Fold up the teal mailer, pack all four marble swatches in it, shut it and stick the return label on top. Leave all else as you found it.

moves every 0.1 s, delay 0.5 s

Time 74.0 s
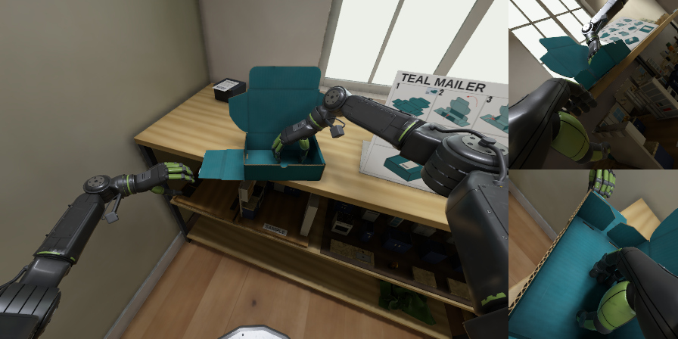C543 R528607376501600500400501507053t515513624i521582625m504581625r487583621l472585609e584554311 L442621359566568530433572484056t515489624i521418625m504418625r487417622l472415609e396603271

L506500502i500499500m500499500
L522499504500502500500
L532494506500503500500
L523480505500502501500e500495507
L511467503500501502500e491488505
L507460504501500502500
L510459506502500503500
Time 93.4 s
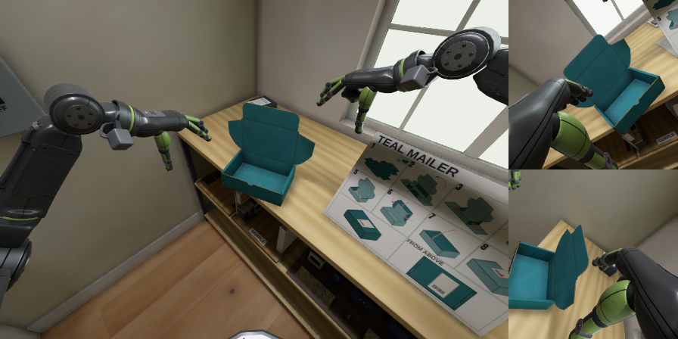C543 R551560364483597519437475574096t515488623i523605625m506606625r491540567l479539560e620536279 L457576349519597517430526434096t515512623i521394624m504394625r488393622l473399604e390581281

B495476518
B497484512
B498491507
hold
hold
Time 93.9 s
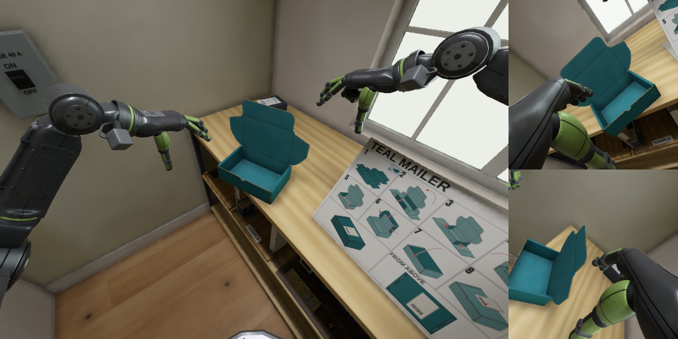C543 R551560363483597519437475574096t515488623i523605625m506606625r491540567l479539560e618535278 L457576349519597517430526434096t515512623i521394624m504394625r488393622l473399604e388581282

hold
hold
hold
R515498494499508500500t500508502i500495501m500494501
R528497489497515499500t500515502i500488501m500487501
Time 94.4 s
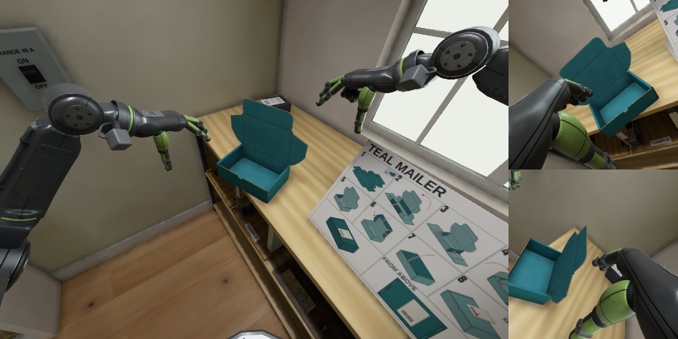C543 R551561363483597519437475574096t515488623i523604625m506606625r491540567l479539560e617535277 L457576349519597517430526434096t515512623i521394624m504394625r488393622l473399604e387581282

R533496487497518499500m500488500
R532496487496518498500i500494498m500489499
R532496488496518498500i500494499m500496500
R532496489496519498500i500497500m500495500
R532497489496519498500t500502498i501496500
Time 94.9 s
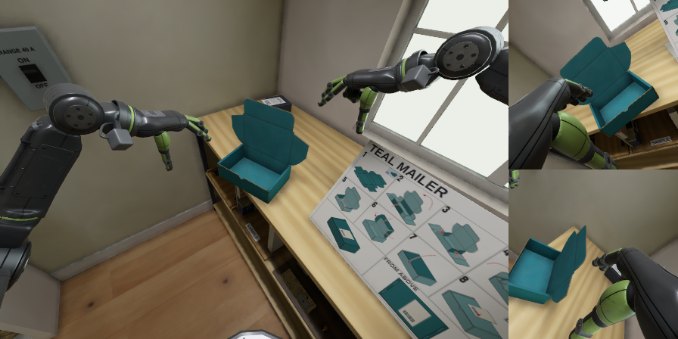C543 R554560362484597519440475576096t515490623i523603625m506605625r491540567l479539560e620536275 L457576348519597517430526434096t515512623i521394624m504394625r488393622l473399604e388581282

R532497488496518498500t500498500i500497500m500497500r499500499
R533496488497518499500t501512500i500491500m500491499r499500497l500501498
R533496488497518499500t500503500i500498500m500498500r500500499l500501500e503498489
R532496488496518498500t501513499i500495500m500495499r500500498l500500499e503498490
R532496488496518498500t500496499i500505500m500504500r500500501l500500501
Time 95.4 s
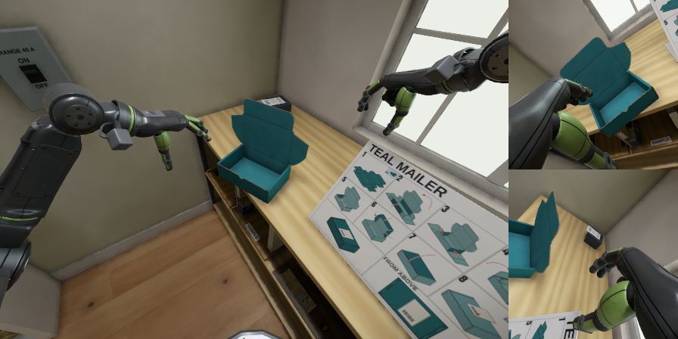C543 R572559356493598516470482594070t515504625i523588625m506590625r491540567l479539560e624537265 L457576349519597517430526434096t515512623i521394624m504394625r488393622l473399604e388581283

R532497489496518498500
R531498490496518498500
R529501492496518498500r500500501
R528506494497518498500
R529513496497518498500
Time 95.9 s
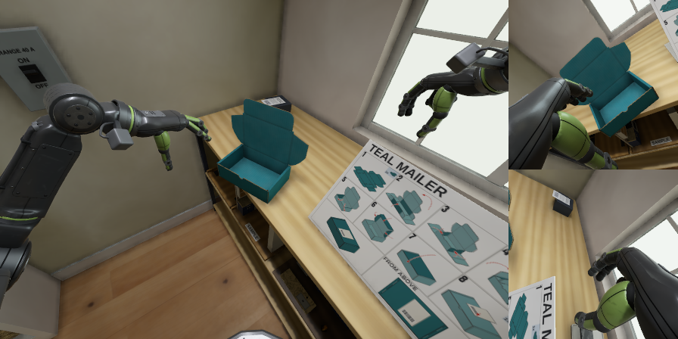C543 R592557349501600510506490599053t515514625i524582626m506582625r490540564l479539559e627538258 L457576349519597517430526434096t515512623i521394624m504394625r488393622l473399604e388581283

R530520498498517499500
R529531503499515500500
R527540507500514500500
R523545510500513500500
R520546511500512500500
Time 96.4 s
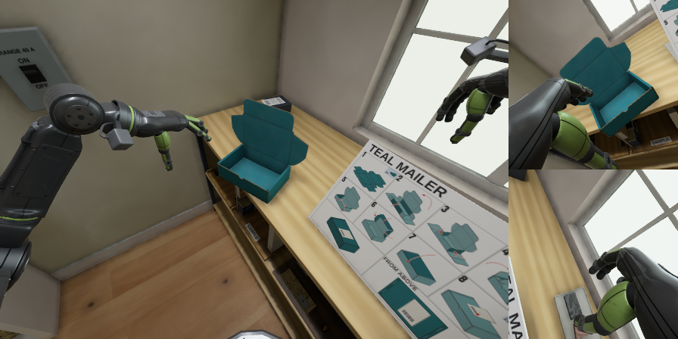C543 R609559345506600502539496592065t515507624i523587626m506586625r490540566l478539560e628540256 L457576349519597517430526434096t515512623i521394624m504394625r488393622l473399604e388581283

R519546512500512499500e497501510
R519546511500512500500
R519545511501512500500
R519546511501512500500
R519547512500512500500
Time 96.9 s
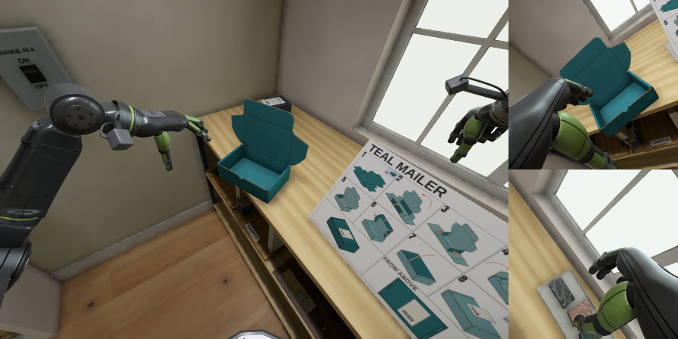C543 R623577348506600499561497579065t515507624i523587626m506586625r490540566l478539560e628544256 L457576349519597517430526434096t515512623i521394624m504394625r488393622l473399604e388581283

R519547512500513500500
R519546512500513500500e486508530
R517543510501511500500e485509531
R510525506501507499500e490508519
R503507501
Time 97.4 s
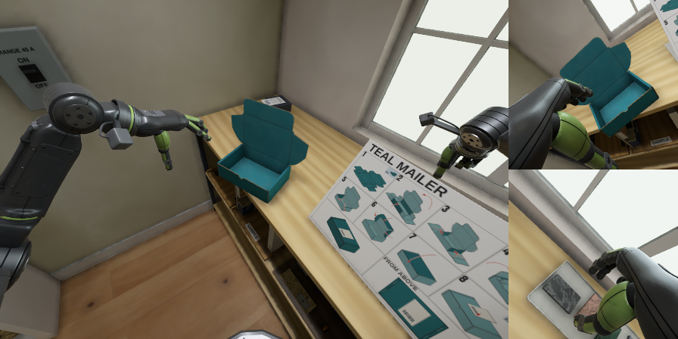C543 R635605355506600497579497562065t515507624i523587626m506586625r490540566l478539560e625546266 L457576349519597517430526434096t515512623i521394624m504394625r488393622l473399604e388581283

hold
hold
hold
hold
R498498500
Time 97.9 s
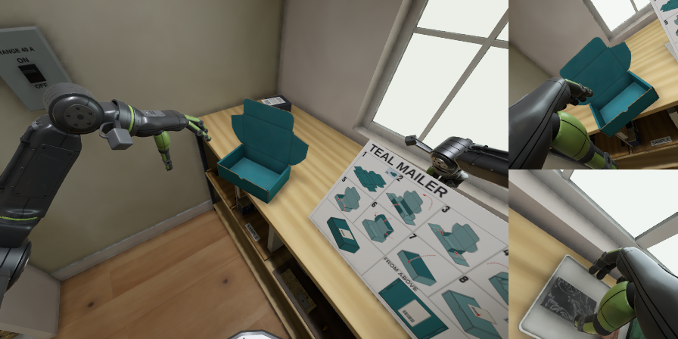C543 R644626359506600496589497546065t515507624i524587626m506586625r490540566l478539560e620550277 L457576348519597517430526434096t515512623i521394624m504394625r488393622l473399604e388581282

R498498501
hold
R499498499
hold
hold
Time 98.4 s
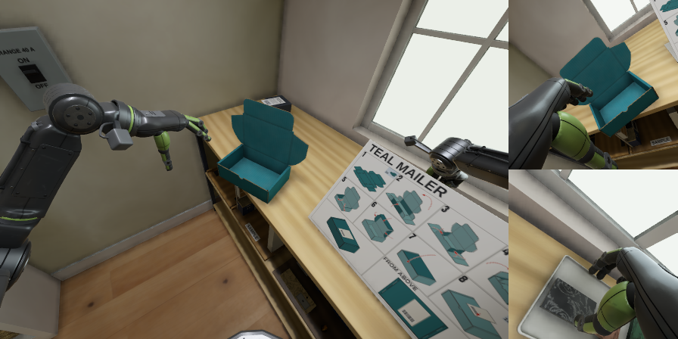C543 R644626360506600496589497546065t515507624i523587626m506586625r490540566l478539560e620550277 L457576349519597517430526434096t515512623i521394624m504394625r488393622l473399604e388581283

R496516498501501501500t500496500i500503500m500504500
R493532497
R494531497t500497500
R497520499i500501500
R499512499
R499507498
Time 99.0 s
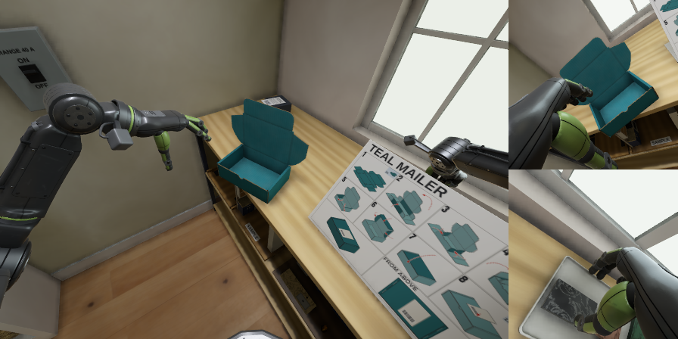C543 R644626360506600497589497546065t515507624i524587626m506587625r490540566l478539560e620550277 L457576349519597517430526434096t515512623i521394624m504394625r488393622l473399604e388581283

R499505498500501500500
Rt500513501i500489500m500488501
Rt501514501
Rt501513500i500489500m500488500
hold
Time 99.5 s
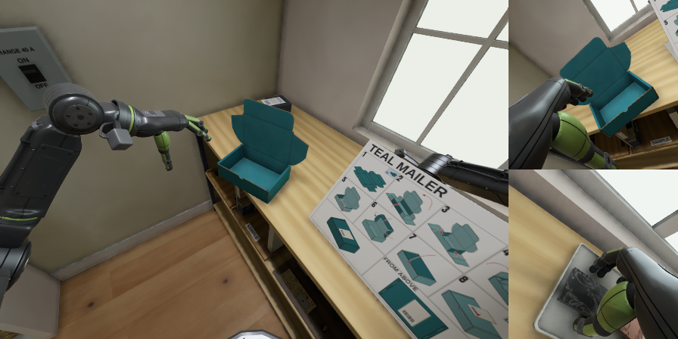C543 R642638360505600497589497546072t515503624i524590626m506590625r490540566l478539560e618555280 L457576349519597517430526434096t515512623i521394624m504394625r488393622l473399604e388581283

Rt502511500i500497500
Ri500495499m500495499r500500499l501500499
Rt503523498i499488498m500488497r500500497l501500498
Rt504535493i499484497m500483495l501500497
Ri499487497m500486495r500500497
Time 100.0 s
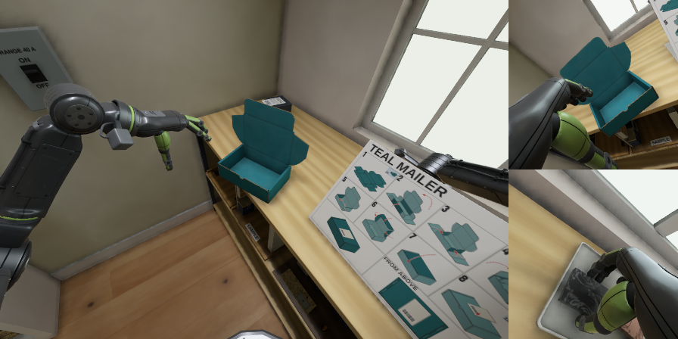C543 R642638360503600497589498545053t513509624i524577626m506577625r490540566l478539560e618556281 L458576349519597517430526434096t515512623i521394624m504394625r488393622l473399604e389581283

Rt504534493i499487497m499486496r500500497l500500498
R502501497t503530495i499488498m499487497r500500497l500500498
R502493498t503525496i499491498m499489497r500500497l500500498
R501477499500499498500t502520498i499492499m500491498r500500497l501501498e504488495
R496457501501498499500t501515499i499494499m500493498l501501498e507482491
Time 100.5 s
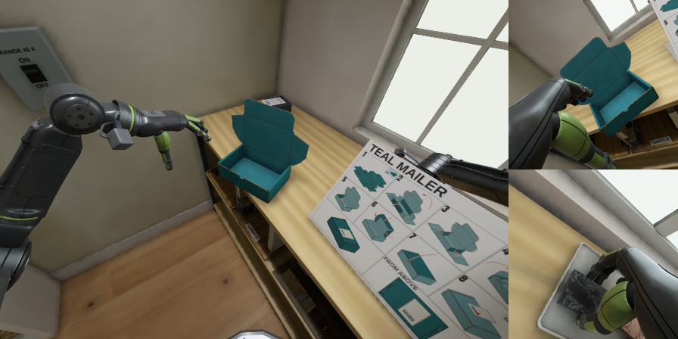C543 R642638360503600497589499545048t513510624i524573625m507573625r490540563l479539557e618556281 L458576349519597517430526434096t515512623i521394624m504394625r488393622l473399604e389581283

R487446503501495499500t501512499i499495499m500494498r500501497l500501498e506481490
R475448507500489499500t500510499i500496499m500495498l500500498e504484493
R468453511500485499500m500495499l500501498e501485497
R467455514500485500500t500514499i500494499m500494498r500501499l500501499
R467456514500485500500t501518498i499493499m500492498
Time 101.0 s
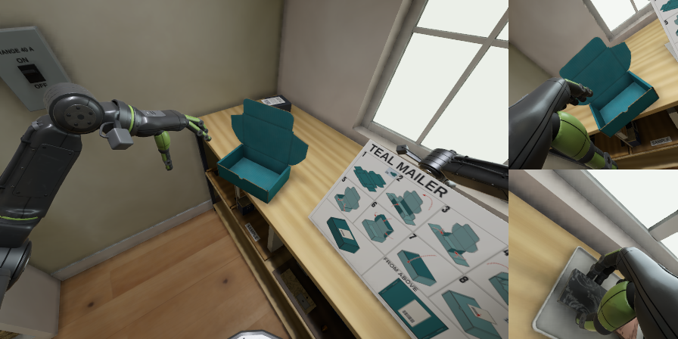C543 R641630360504600497589497546049t514510624i524574625m506574626r490540559l479540554e619551278 L457576348519597517430526434096t515512623i521394624m504394625r488393622l473399604e388581282

R466456513500485500500t501519498i499492499m500491498r499502499
R466455513500485500500
R465455513500484500500t501517499
R466455513500484500500e490483511
R466456513500485500500t501515499i499493499m499492498e488481512
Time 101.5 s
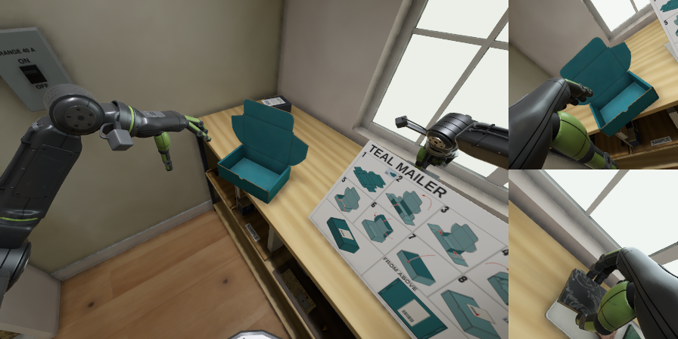C543 R626605367506600498575497566049t514510624i524574625m507574625r490541556l478542551e620544276 L457577349519597517430526434096t515512623i521394624m504394625r488393622l473399604e388582282

R466456513500485500500i499494499
R466456512500485500500t501514499
R464458510501484500500
R460462508501483500500t501515499
R457470503500482500500e486486510
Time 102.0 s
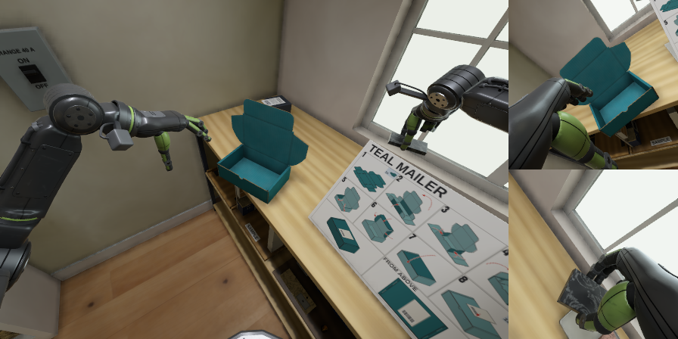C543 R608582375506600500553497585049t514510624i524574625m507574626r490543556l478542551e616535280 L457576348519597517430526434096t515512623i521394624m504394625r488393622l473399604e388581283

R457480497500482500500
R457490490500481500500
R456498486501481500500
R455504483501481500500
R454507481500481500500e499501502
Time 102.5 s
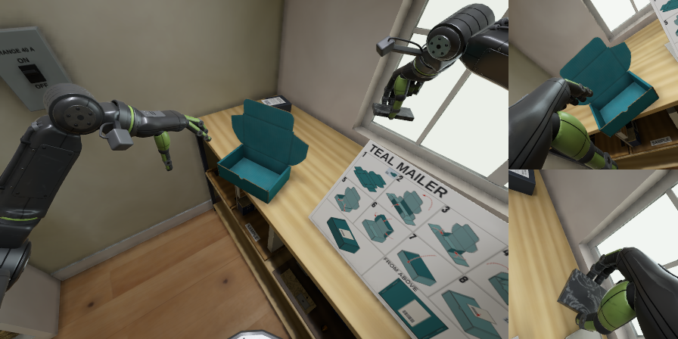C543 R588562381505600502524497597049t514510625i524574625m506574626r490543556l478542551e610527286 L457576348519597517430526434096t515512623i521394624m504394625r488393622l473399604e388581282

R453508481500480500500t500516498e497500504
R452508481500480500500e495501506
R452508480500481500500e493502508
R453507480500481500500e491502510
R454508482500481501500t500515499i500494499e489504513
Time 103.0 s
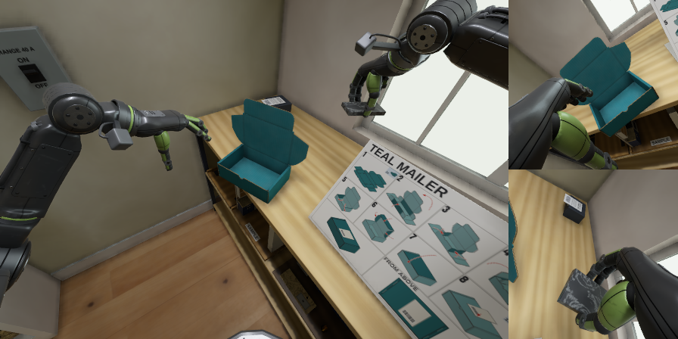C543 R564561374505600504488497599049t514510625i524574625m506574626r490543556l478542551e609527286 L457576348519597517430526434096t515512623i521394624m504394625r488393622l473399604e388581283

R456511485500481501500e487503514
R458516490500482500500
R460520497500484500500
R462527505500488500500
R466534514500492500500
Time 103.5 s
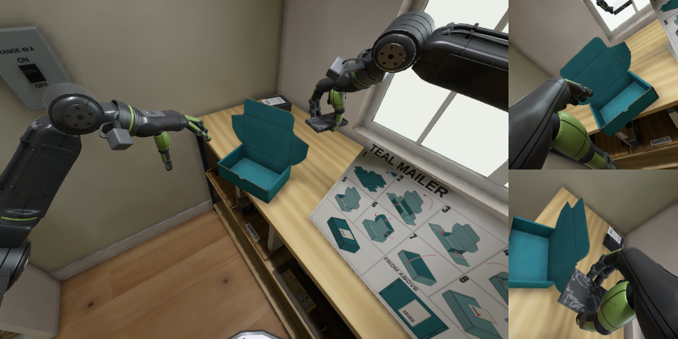C543 R541566366503600505457497590049t513510624i524574625m506574626r490543556l478542551e607528289 L457576348519597517430526434096t515512623i521394624m504394625r488393622l473399604e388581283

R471539520500494501500
R474541524500495501500e470520522
R476541525500496500500
R476540525501496500500
R477541525501496500500
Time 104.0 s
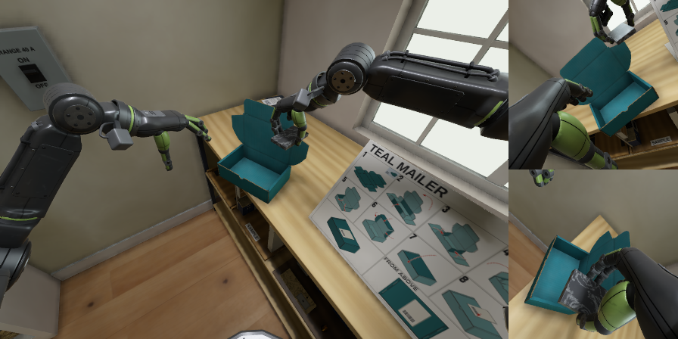C543 R519578365502600506433497574049t513510624i524574625m506574626r490543556l478542551e598531298 L457576349519597517430526434096t515512623i521394624m504394625r488393622l473399604e388581283

R477541526501496500500
R477541526501496501500
R477541526501495501500t502515498
R483532520
R492515509501499500500
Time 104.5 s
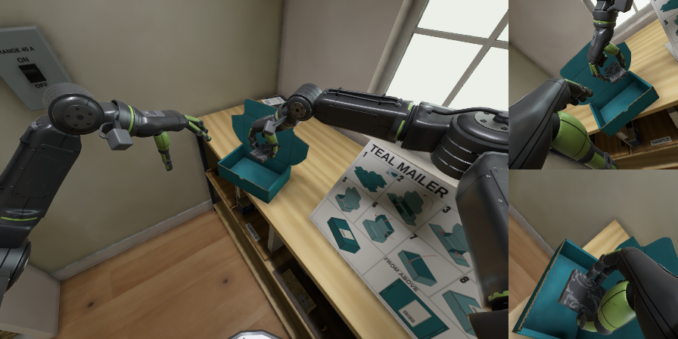C543 R503603379501600505425498567049t513510624i524574625m506574626r490543556l478542551e578546311 L458576348519597517430526434096t515512623i521394624m504394625r488393622l473399604e388581282

hold
Rt501514499
R503498498
R502507499t501513499i499495499
R500522501
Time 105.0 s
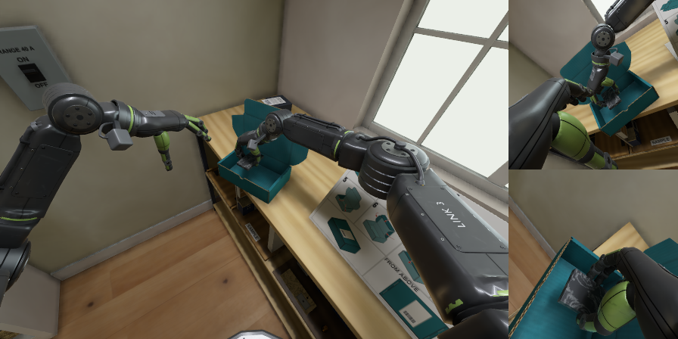C544 R493621390500600505421497561049t513510624i524574625m506574626r490543556l478542551e560560315 L458576348519597517430526434096t515512623i521394624m504394625r488393622l473399604e389581282

R499532501
R499534501t500514499i500494499
R500529500
R500521499t500515499m500492497
R501512498500500499500t500508500i499497500m500496499
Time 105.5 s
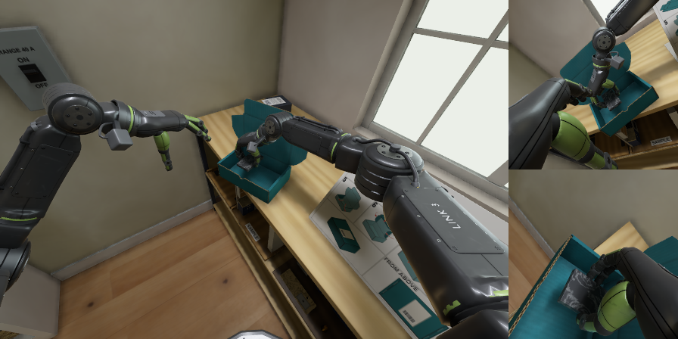C543 R493625391500600506421496561049t514510624i524574625m506574626r490543556l478542551e557564315 L458576348519597517430526434096t515512623i521394624m504394625r488393622l473399604e388581282

Rt501500500i499500500m500500501
R502503498500500500500t500498500i500503500m500502500
Rt501496500i500504500m500504500
R503503498t501494500i500509500m500510499r500499502l500499501
Rt502495500i500507500r501497503l500500503
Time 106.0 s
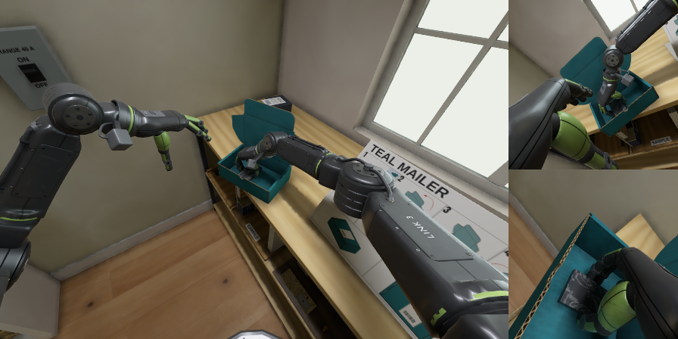C543 R492639392500600506421496561049t513510624i524574625m506574625r490543556l478542551e550572313 L458576348519597517430526434096t515512623i521394624m504394625r488393622l473399604e389581282

Rm500505500r500498506l500499503
Rt503495501r500499504l501498506
R503495497t503494501m500499500r500500503e505494501 L501499499
R503481497r500500502l500500503
R503463497t501495500i500505500m500504500r500500502l500500502
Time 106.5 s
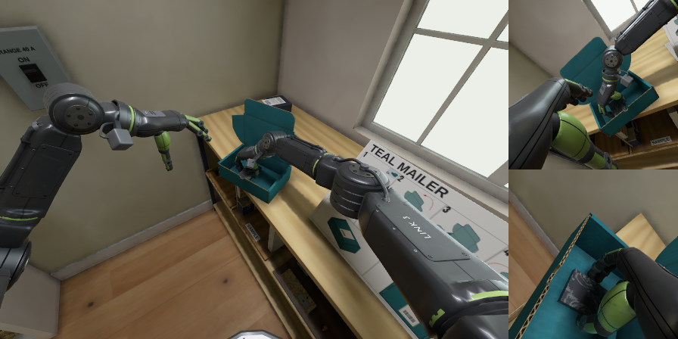C543 R492639392501600505421497561059t513508624i524582626m506582626r490542557l478541552e548572313 L458576348519597517430526434096t515512623i521394624m504394625r488393622l473399604e389581283

R505450494t499501500m500504500r500500502
R512448487501500500500t499503500r500500502
R522453477502501499500r500500502e545465499
R529459471502501498500e550465493
R532462468502501498500e547468488
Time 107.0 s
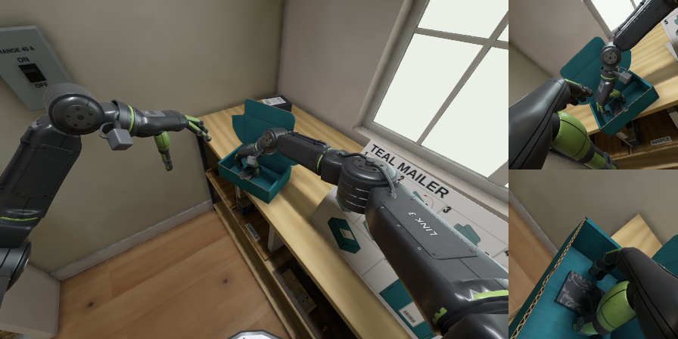C543 R493631392501600506421497561068t516502625i524585625m506585626r490540563l478540558e554567314 L458576348519597517430526434096t515512623i521394624m504394625r488393622l473399604e389581282

R533465467502501498500
R532463468502501499500
R532464469501501498500
R532464469501501498500
R532464469502501498500
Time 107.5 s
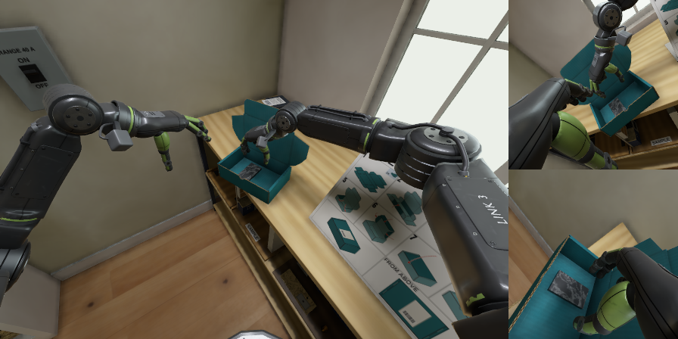C543 R502609382503600509422497562069t515505625i524589625m506588626r490540566l478539559e573551313 L458576348519597517430526434096t515512623i521394624m504394625r488393622l473399604e388581282

R532464469502501498500e531482473
R533464469501501497500
R535464471501501497500
R539468475502502498500
R544471481501504498500
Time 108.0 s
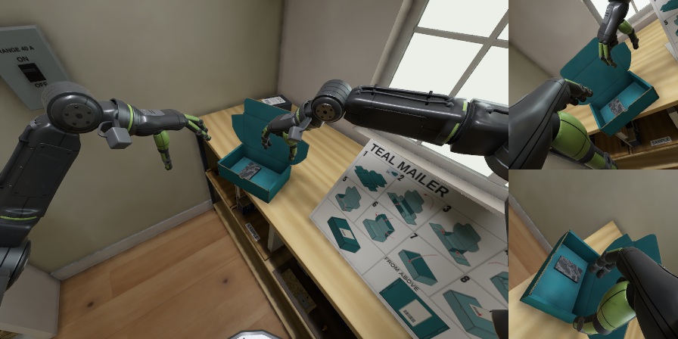C543 R519590366506599513423496564069t515505625i524589625m506588626r490540566l478539559e595538302 L457576348519597517430526434096t515512623i521394624m504394625r488393622l473399604e388581283

R549476488500506499500
R553481495500508499500e520502470
R555485500500509499500
R554487503500509500500
R554489504500509500500
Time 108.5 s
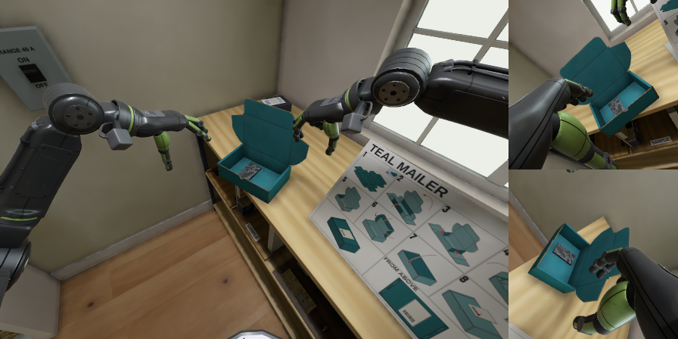C543 R538573352510598517425496567069t515505625i524589625m506588626r490540566l478539559e612533285 L457576349519597517430526434096t515512623i521394624m504394625r488393622l473399604e388581283

R555490504499509500500
R555489503500508499500
R554489503500508499500
R554493503500509500500
R554500501500510500500
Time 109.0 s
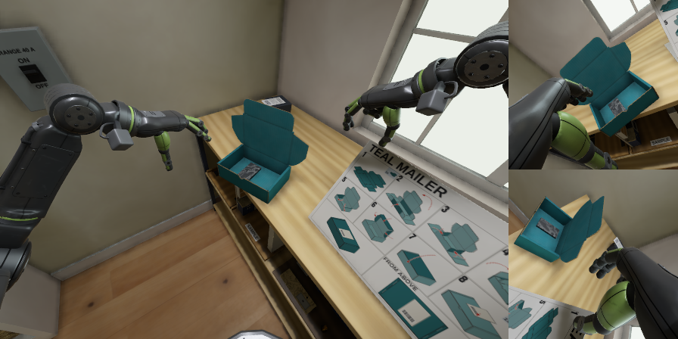C543 R567564350513598515436496577069t515505625i524589625m506588626r490540566l478539559e622536270 L457576349519597517430526434096t515512623i521394624m504394625r488393622l473399604e388581283

R552511499500509499500
R548522496500506499500
R543531493500504499500
R537537491500504499500
R533541491501504499500
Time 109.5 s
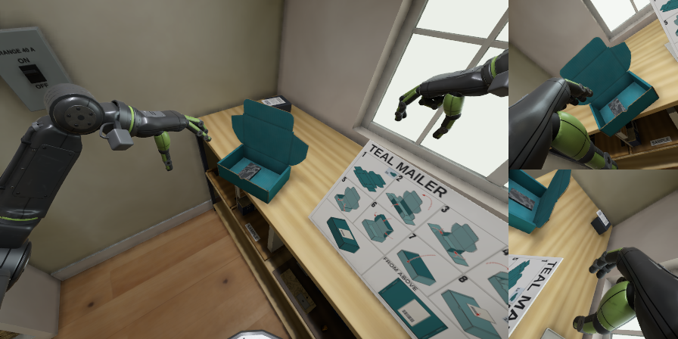C543 R597560352514598512450496586069t515505625i524589625m506589626r490540566l478539559e626540261 L457576349519597517430526434096t515512623i521394624m504394625r488393622l473399604e388581283

R532542491501504500500
R532542490500503500500
R532542490500503500500
R532543490500504500500
R532542490500504500500
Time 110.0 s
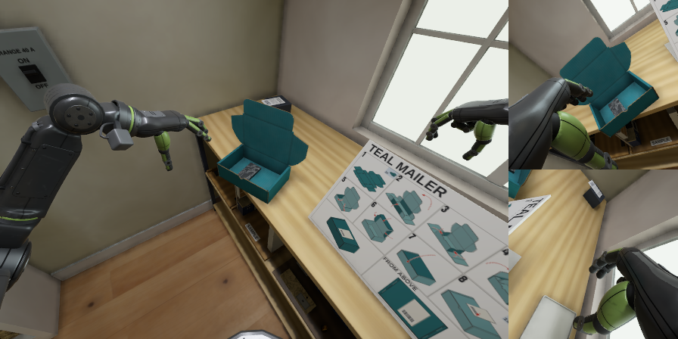C543 R621576349516598510459497591069t515505625i524589625m506589626r490540566l478539559e629547252 L457576349519597517430526434096t515512623i521394624m504394625r488393622l473399604e388581283

R532542491500503500500
R532542491500503499500
R532542491501504499500
R532543490501504500500
R524533492
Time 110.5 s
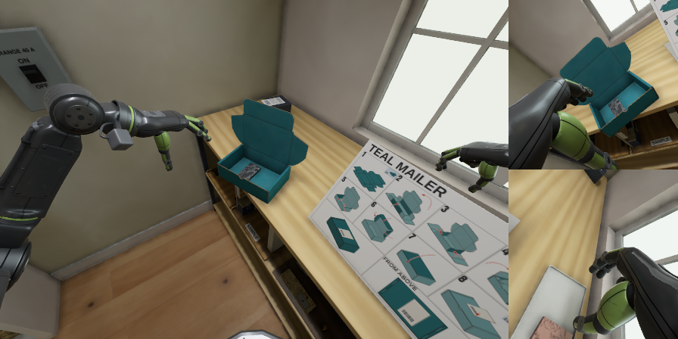C543 R639600344517598509465497594069t515505625i524589625m506589626r490540566l478539559e631551244 L457576349519597517430526434096t515512623i521394624m504394625r488393622l473399604e388581283

R511514496500501499500
R501501499
hold
hold
hold
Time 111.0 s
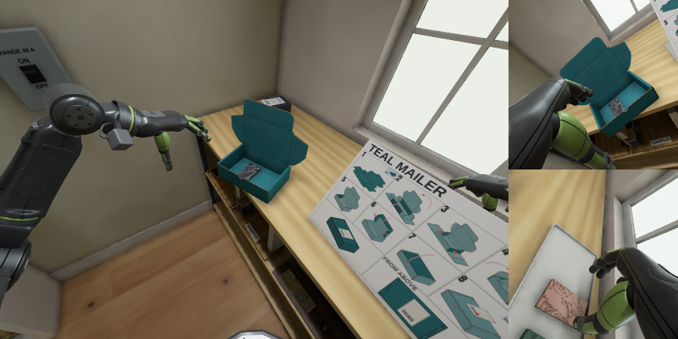C543 R657624339517598508471497596069t515505625i524589625m506589626r490540566l478539559e630553246 L457576349519597517430526434096t515512623i521394624m504394625r488393622l473399604e388581283

R499516499501500499500t500499500i500501500m500501500
R498532499501500497500
R498532499
R499521499
R499512499
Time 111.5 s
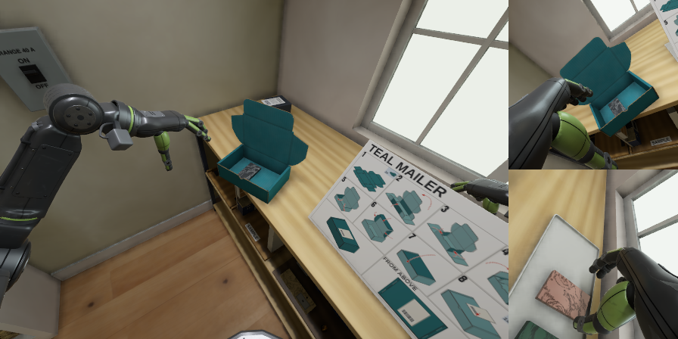C543 R658626339518598508471497596069t515505625i524589625m506589626r490540566l478539559e630553248 L457576349519597517430526434096t515512623i521394624m504394625r488393622l473399604e388581283

R499506499
Rt500512500i500488500m500488500
Rt501512500
Rt501512500i500489500m500489500
Rt502511500i500495500
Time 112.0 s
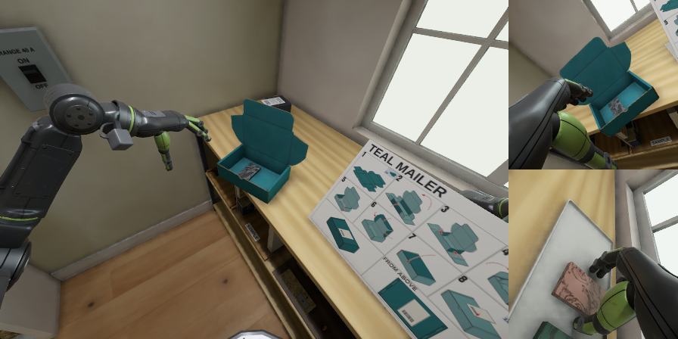C543 R658638339521597509471497596072t515503624i524590625m506589626r490540566l478539559e629556253 L457576349519597517430526434096t515512623i521394624m504394625r488393622l473399604e388581283

Rt502511500i500495500
Rt502506500i500497500m500496499
Rt503519498i499490498m500489496r500500498l501500498
Rt504532494i499484497m499483494r500500497
Rt505536492i499484497m499481494r500500497l501500497
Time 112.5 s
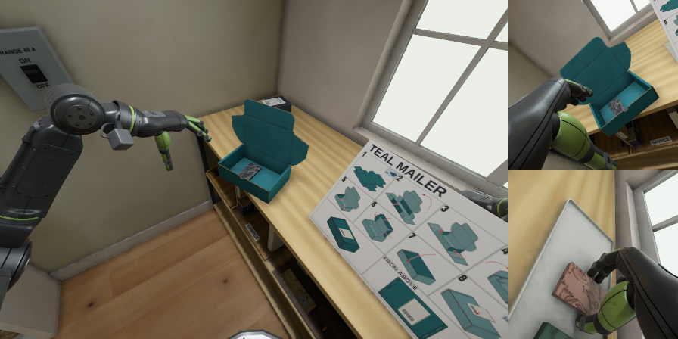C543 R659639340521597509472497596054t513509624i524580626m506577626r490540566l478539559e630556254 L457576349519597517430526434096t515512623i521394624m504394625r488393622l473399604e389582283

Rt505536492i499485497m499480494r500500497
R498501498t505533493i499486498m500481495r500500497l501500498
R498493498t504530494i499488498m500484495r500500497l500500498
R497477499t504525496i499490499m500486497r500500497l500500498
R495456500t501520497i499493499m500489497l500500498
R487445501501499500500t500510499i500497499m500493498r500501497l500501498
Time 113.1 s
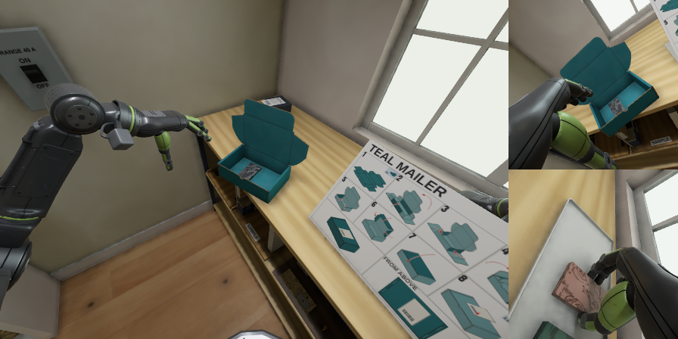C543 R659639340521597509472497596048t513512624i523575625m506575625r490540563l479539557e630556254 L457576349519597517430526434096t515512623i521394624m504394625r488393622l473399604e389582284

R478445505501497500500t499508500i500498500m500494499l500501498
R471450508500497500500t499509499m499492498
R469453510500497500500t500515499i499495500m499491498r500502499l500501499
R469453510500496500500t500520498i499492499m499488497
R469453510500496500500t500521497l500501499
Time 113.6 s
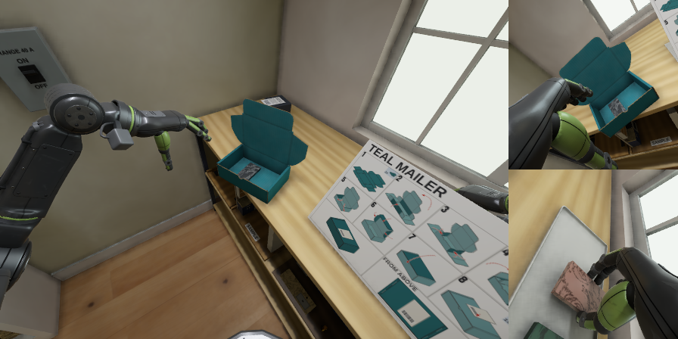C543 R657630339521597509471497596048t515512624i524576625m507575626r490540559l479539554e629554248 L457576349519597517430526434096t515512623i521394624m504394625r488393622l473399604e387581282

R469453509500496500500t500520497r499501499
R469453509500496500500t500518498
R468453509500496500500t500517498i500493499m500489497
R468453509500496500500t501516498m500491497
R467454509500496500500t501514499i499494499m500493498e495489521
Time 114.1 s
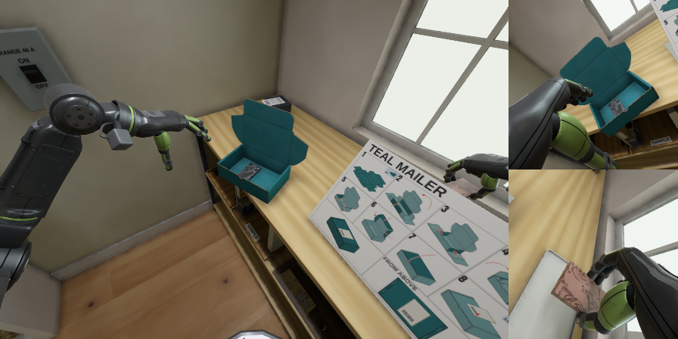C543 R642601345520597511465497594049t514512625i524576626m506575626r490542556l478541551e630551244 L457576349519597517430526434096t515512623i521394624m504394625r488393622l473399604e388581283

R465456509500496500500t500512499m500494498e494486522
R460461506500495500500t500511499i499495499
R454469502500494500500
R449480499500493500500m500495499
R446491496500492500500
